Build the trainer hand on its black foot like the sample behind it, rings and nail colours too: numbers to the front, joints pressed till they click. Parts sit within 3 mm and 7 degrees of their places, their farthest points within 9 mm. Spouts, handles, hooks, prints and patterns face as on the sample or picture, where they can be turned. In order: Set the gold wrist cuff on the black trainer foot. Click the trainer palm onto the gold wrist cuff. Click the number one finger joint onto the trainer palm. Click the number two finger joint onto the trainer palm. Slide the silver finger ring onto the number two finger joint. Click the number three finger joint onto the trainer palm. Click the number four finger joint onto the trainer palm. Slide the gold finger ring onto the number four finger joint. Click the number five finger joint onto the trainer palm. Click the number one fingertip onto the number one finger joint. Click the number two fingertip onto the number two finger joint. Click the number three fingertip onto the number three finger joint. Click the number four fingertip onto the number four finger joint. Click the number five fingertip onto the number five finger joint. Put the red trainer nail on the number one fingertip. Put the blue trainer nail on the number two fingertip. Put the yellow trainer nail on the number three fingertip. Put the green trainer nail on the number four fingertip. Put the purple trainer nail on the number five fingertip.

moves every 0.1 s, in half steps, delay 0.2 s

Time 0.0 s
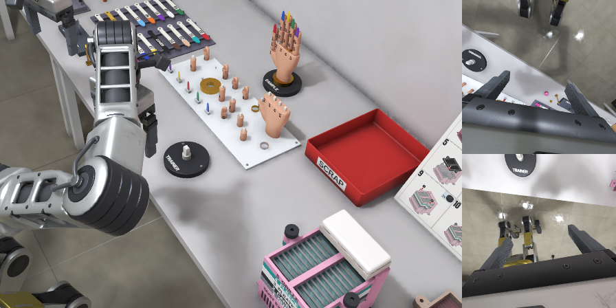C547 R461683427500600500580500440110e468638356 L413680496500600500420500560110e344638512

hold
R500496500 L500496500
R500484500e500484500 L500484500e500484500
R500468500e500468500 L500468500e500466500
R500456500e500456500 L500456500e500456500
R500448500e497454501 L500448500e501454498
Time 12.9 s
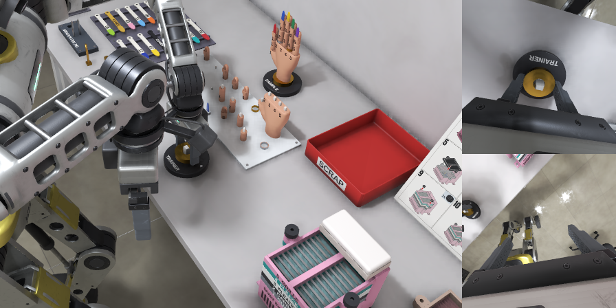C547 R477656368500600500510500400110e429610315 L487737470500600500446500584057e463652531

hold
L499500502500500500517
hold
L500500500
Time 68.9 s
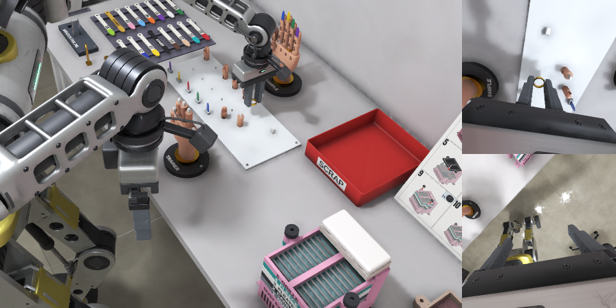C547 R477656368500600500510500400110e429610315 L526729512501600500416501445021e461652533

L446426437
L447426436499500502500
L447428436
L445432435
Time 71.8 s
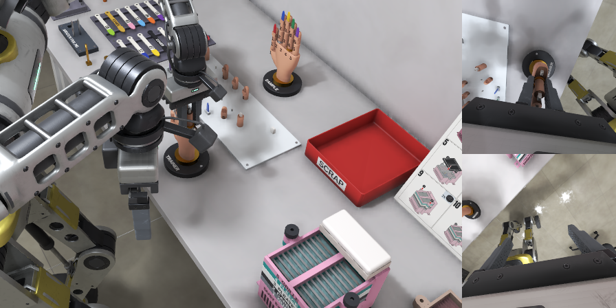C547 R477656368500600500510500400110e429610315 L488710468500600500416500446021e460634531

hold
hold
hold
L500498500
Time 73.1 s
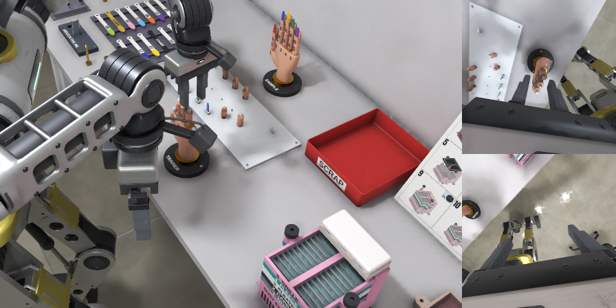C547 R477656368500600500510500400110e429610315 L491693470500600499429500430035e456628532

L531506533500418500500
L533518537500418500500
L533528537502418501500
L531534533500418500500
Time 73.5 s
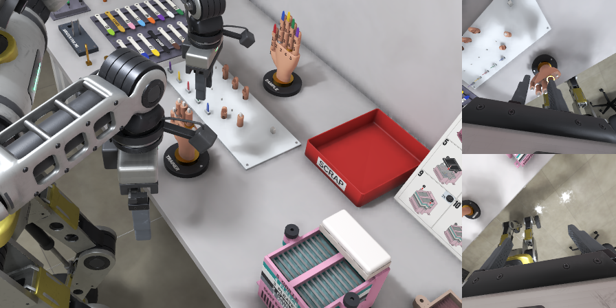C547 R477656368500600500510500400110e429610315 L497693477500600499481499402035e454626534

L526536529500418500500e503506499
L523536527500418500500e504504498
L524536526501418498497
L524536526501418498500
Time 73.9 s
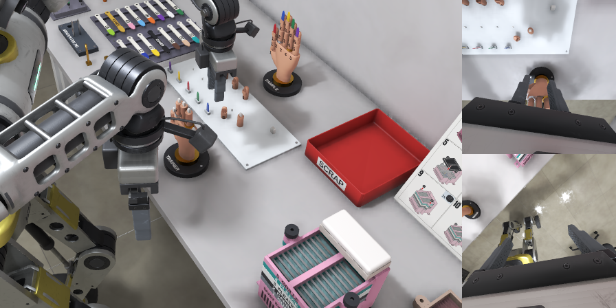C547 R477656368500600500510500400110e429610315 L503700484500600499541500409035e455628535

L522536524500418500500
L521536523500418500500
L521534523500418500500
L522534524500418500500e510508492
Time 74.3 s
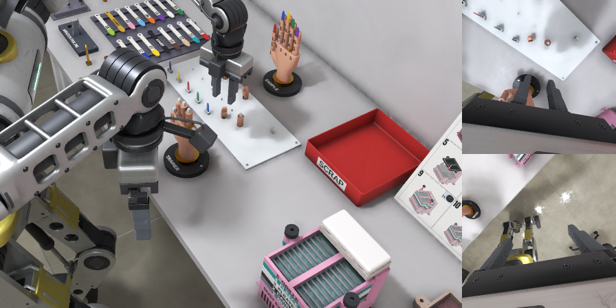C547 R477656368500600500510500400110e429610315 L508708489500600500586500449032e456630534

L522536524500418500500e511508491
L524536526500418500500e511526498
L526538527500420500500e508534503
L524540528500426500500
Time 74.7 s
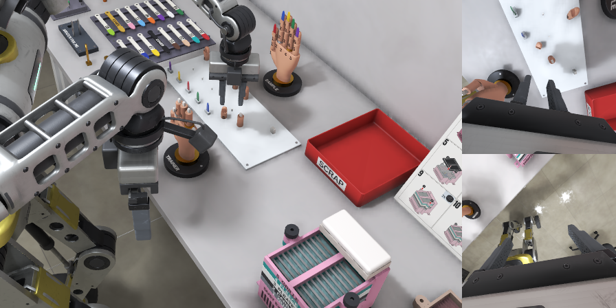C547 R477656368500600500510500400110e429610315 L513716494500600500600500508032e458633533

L524538526500438500500
L520530521500456500500
L514520514500474500500
L507510507500488500500
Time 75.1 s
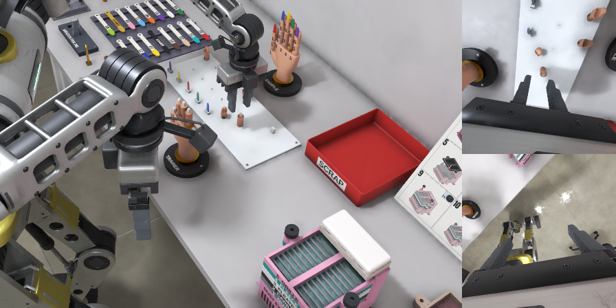C547 R477656368500600500510500400110e429610315 L518724500500600500583500555032e460639532

hold
hold
hold
hold
L497512501501502498500
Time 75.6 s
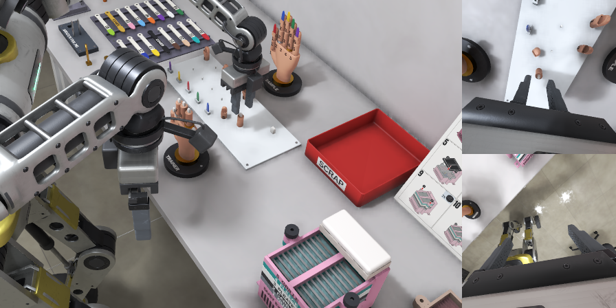C547 R477656368500600500510500400110e429610315 L519726501500600500579501562032e461641531

L497526501
L500542500500502500500
L502550501
L500544500
L500530500
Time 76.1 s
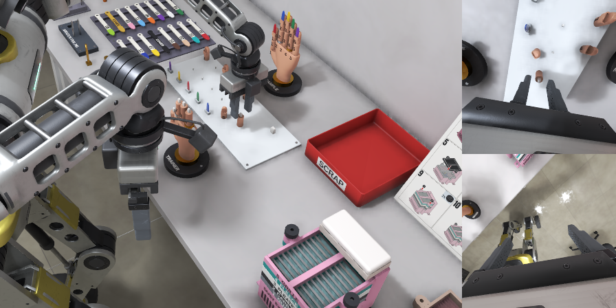C547 R477656368500600500510500400110e429610315 L519731501500600500579500561032e462643531

L500516500
L500504500500500500468
L500500500
hold
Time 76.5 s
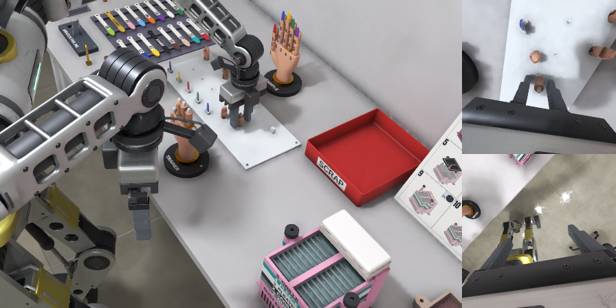C547 R477656368500600500510500400110e429610315 L519738501500600500579500561032e463647530

hold
L500498500
L500490500
L498478499500502500500
L494466494500510500500
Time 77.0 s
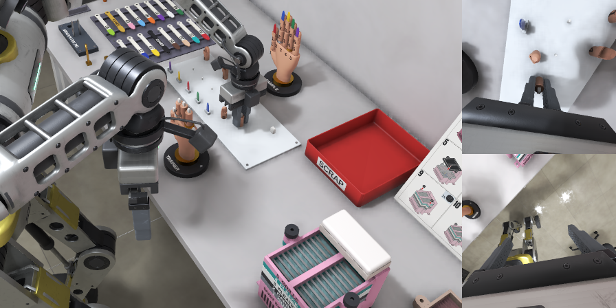C547 R477656368500600500510500400110e429610315 L519738501500600500579500561016e463647530

L488456485500522500500
L482454473500544500500
L474454463500566500500
L472458462500578500500
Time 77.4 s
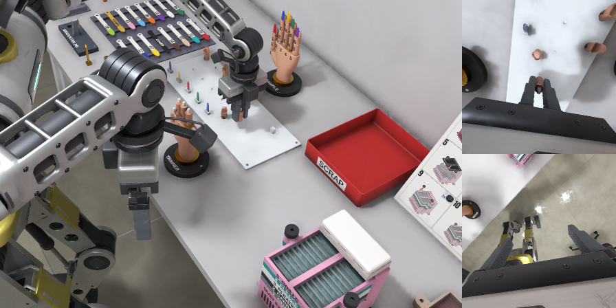C547 R477656368500600500510500400110e429610315 L518731500500600500584500554016e462644531

L474462466500580500500e493478503
L477466470500580500500e496478499
L479466469500580500500
L479468469500578500500
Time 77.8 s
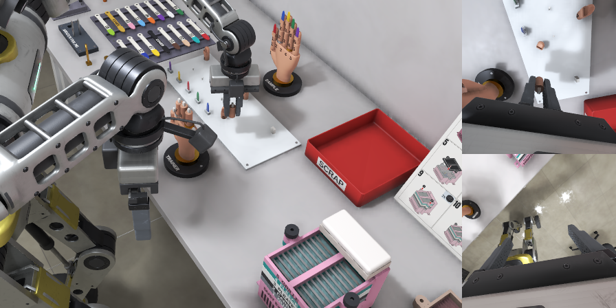C547 R477656368500600500510500400110e429610315 L512722492500600500600500503016e460639533

L480470472500578500500
L481472475500580500500
L481472475502580501500
L482470473500580500500
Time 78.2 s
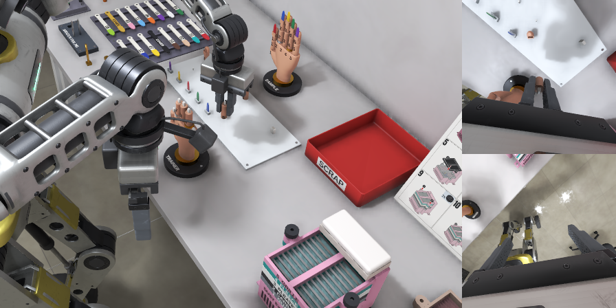C547 R477656368500600500510500400110e429610315 L508715486501600500585499447016e459635533

L480472472500580500500
L479472474500578500500e499484494
L480470472500580500500
L480468472500580500500
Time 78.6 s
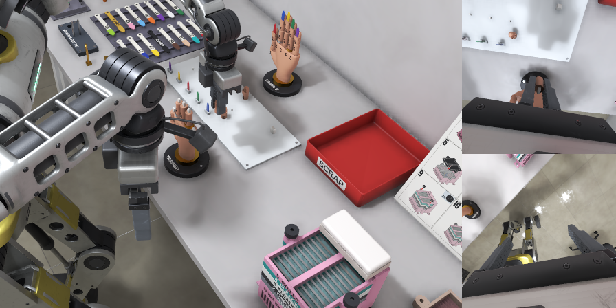C547 R477656368500600500510500400110e429610315 L504709480501600500541500409016e458634533

L480470472502580501500
L478468471502580501500
L478466468500578500500
L474462466499578502500
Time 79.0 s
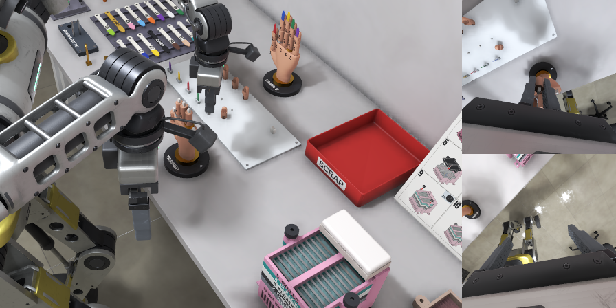C547 R477656368500600500510500400110e429610315 L499702474501600500483500402016e458631532

L474462463499576502500e504482486
L476468467500566500500
L482478476500550500500
L488498485500528500500
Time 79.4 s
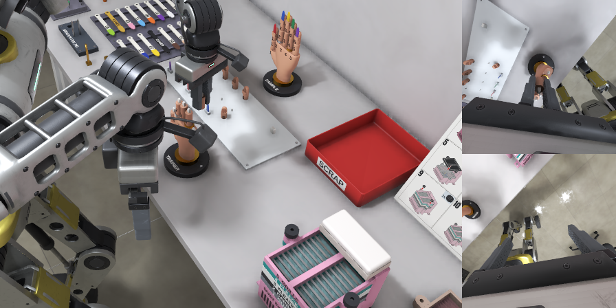C547 R477656368500600500510500400110e429610315 L494695467500600500432500427016e459628529

L492512490
L496512495
hold
hold
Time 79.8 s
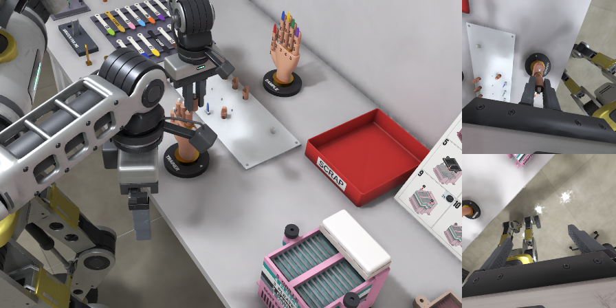C547 R477656368500600500510500400110e429610315 L491693463500600500416500446016e460628528

hold
L503512499500502500500
L503526499
L500544500
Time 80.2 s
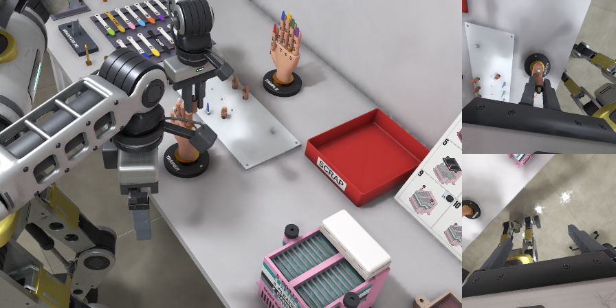C547 R477656368500600500510500400110e429610315 L491694463500600500416500446016e460628528

L500554500
L500550500
L500540500
L500532500
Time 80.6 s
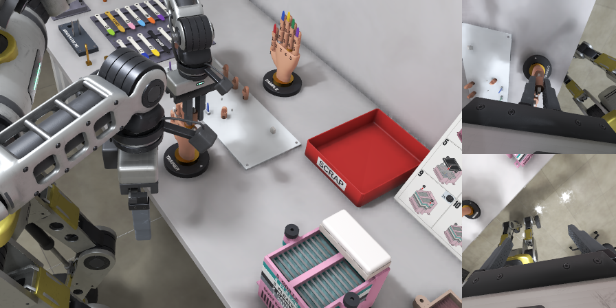C547 R477656368500600500510500400110e429610315 L491705463500600500416500446016e463633527

L500528500
L500530500
L500530500
L500530500
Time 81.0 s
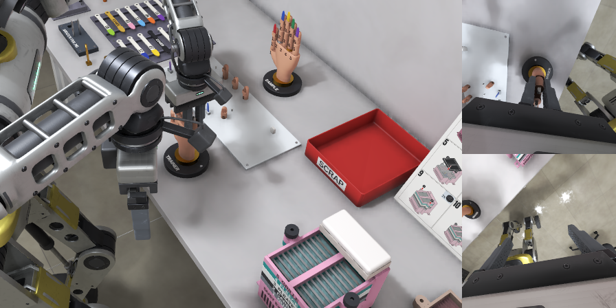C547 R477656368500600500510500401110e429610315 L491709463501600500416501446016e463635527

hold
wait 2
L500522500
L500514500
L500506500
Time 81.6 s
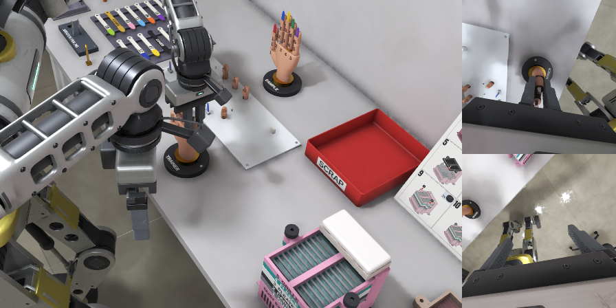C547 R477656368500600500510500400110e430610315 L491709463501600500416501446016e463636527

L500498500e498492499
hold
L500496500
hold
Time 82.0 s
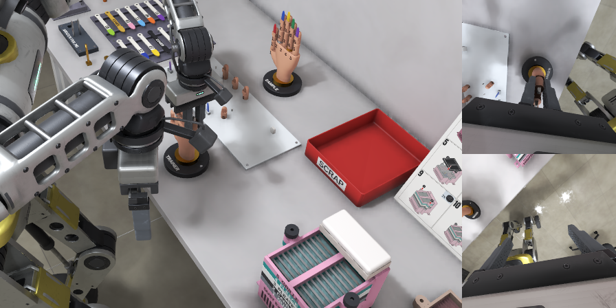C547 R477656368500600500510500400110e429610315 L491709463500600500416500446016e463635527

hold
L500496500500500500516
hold
hold
hold
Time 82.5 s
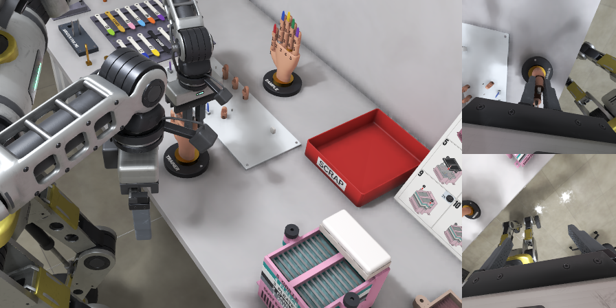C547 R477656368500600500510500400110e429610315 L491708463500600500416500446030e463634527

L500496500
L500486500
L500464500
L501442503
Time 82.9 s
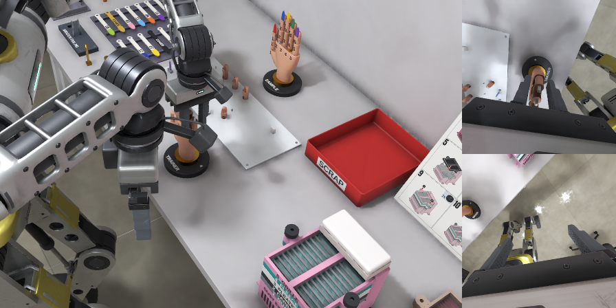C547 R477656368500600500510500400110e429610315 L491707463500600500416500446032e463634527

L507430522
L517432550
L524450576
L530480592
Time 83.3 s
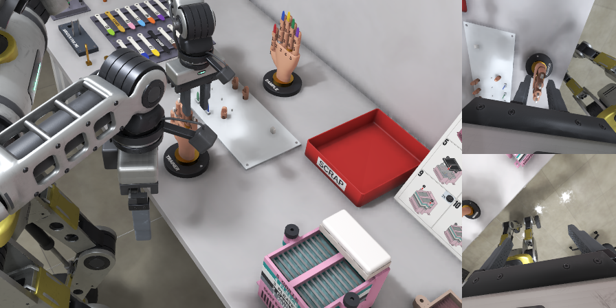C547 R477656368500600500510500400110e429610315 L492695466500600500416500446032e460630529

L533510599e461516544
L533530599e468522537
L531542595e471526533
L529554589
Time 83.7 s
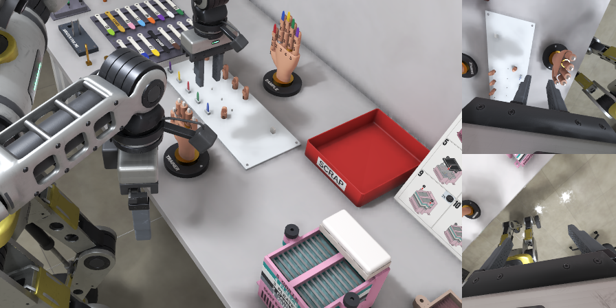C547 R477656368500600500510500400110e429610315 L500693488500600500416500446032e450632540

L529560587
L528560584
L528560584
L527560585
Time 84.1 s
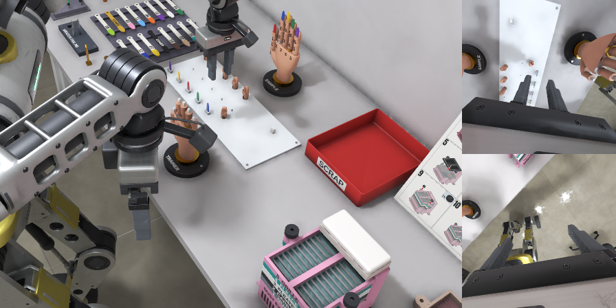C547 R477656368500600500510500400110e429610315 L505704505500600500416500446032e446637545

L527560585
L528560584
L527556578
L524550569
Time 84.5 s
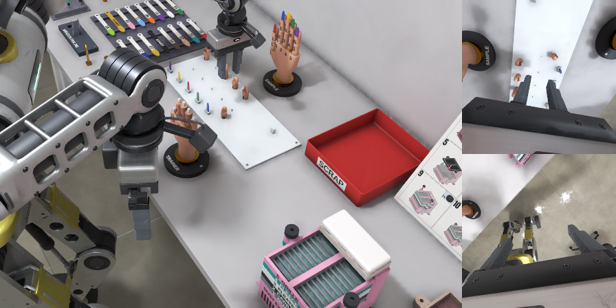C547 R477656368500600500510500400110e429610315 L511717523500600500416500446032e445644547

L519538554e513514492
L513524535
L507512519
hold
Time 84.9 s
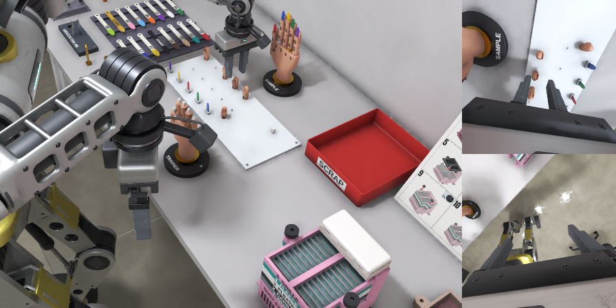C547 R477656368500600500510500401110e429610315 L516726537500600500416500446032e447649546

hold
L500498500500498500500
hold
hold
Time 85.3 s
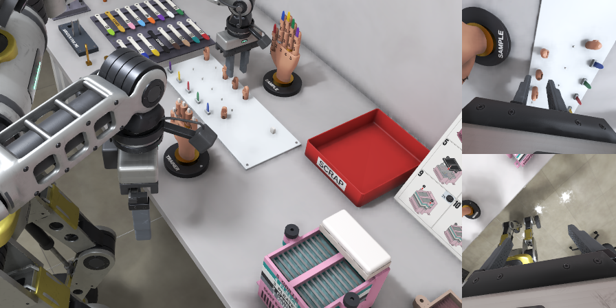C547 R477656368500600500510500400110e430609315 L516727538500600500416500446032e448650545

L500510500
L500524500
L500540500
L500546500
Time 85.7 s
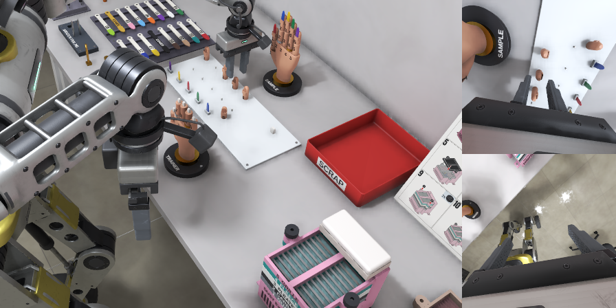C547 R477656368500600500510500400110e430609315 L516729539500600500416500446032e448650545

L500540500
L500528500
L500514500
hold
